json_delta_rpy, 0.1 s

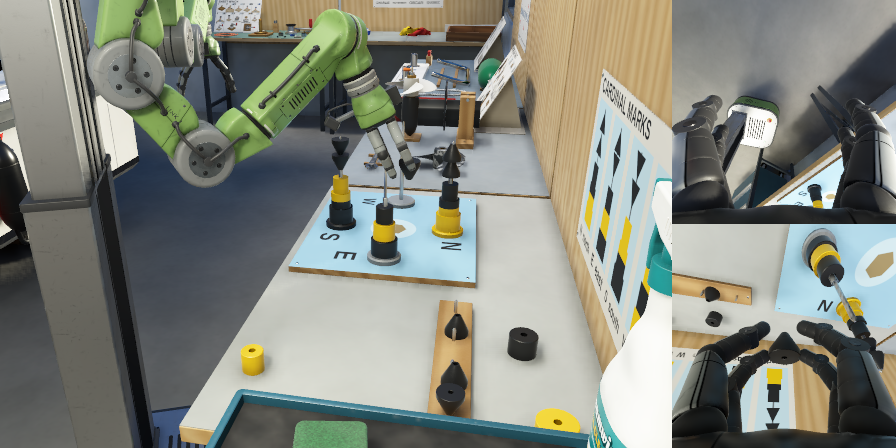R 487 -144 249, 42 -8 -90, 19 98 0, 27, tips 18 -22 146, 18 22 147, -18 24 147, -18 -24 147. L 146 622 257, 0 0 -100, 97 23 0, 126, tips 18 74 147, 18 -74 147, -18 -74 147, -18 74 147. Base. Camera 158 -1181 598, 18 90 -40, 98 -20 -1

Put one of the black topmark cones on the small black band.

{"right": {"position": {"x": -4.7, "y": 18.6, "z": 7.7}, "rotation": {"roll": 0.2, "pitch": 0.1, "yaw": 3.8}}}
